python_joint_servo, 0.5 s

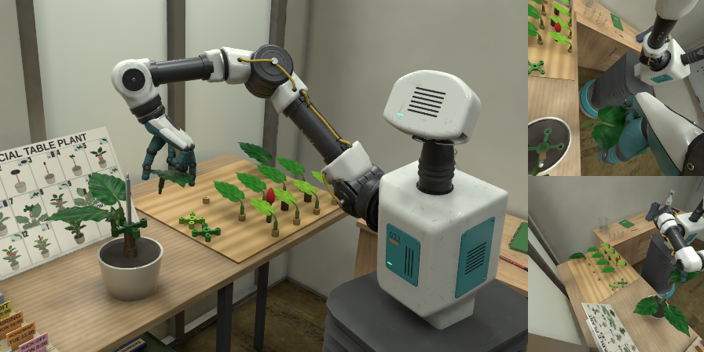R joints -12 139 70 -27 111 11, 412 -395 321, 19 4 -98, -90 41 -16, 57, tips 16 -2 124, 15 95 126, 6 45 65, -10 43 57, -22 41 52. Torso joints 221. Base. Camera 893 628 823, -53 -75 -40, -83 56 6
arm.servo_j([-0.208, 2.420, 1.227, -0.471, 1.931, 0.186])
arm.gripper.move(0.057)
arm.move_thumb(0.016, -0.002, 0.124)
arm.move_index(0.015, 0.095, 0.126)
arm.move_middle(0.006, 0.045, 0.065)
arm.move_ring(-0.010, 0.043, 0.057)
arm.move_little(-0.022, 0.041, 0.052)
torso.move(0.221)
base.move(0.000, 0.000, 0.000)

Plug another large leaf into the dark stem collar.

arm.servo_j([-0.129, 2.415, 1.328, -0.896, 1.932, -0.529])
arm.gripper.move(0.042)
arm.move_thumb(0.016, 0.004, 0.125)
arm.move_index(0.015, 0.090, 0.127)
arm.move_middle(0.006, 0.044, 0.065)
arm.move_little(-0.021, 0.041, 0.052)
base.move(0.000, 0.000, 0.001)
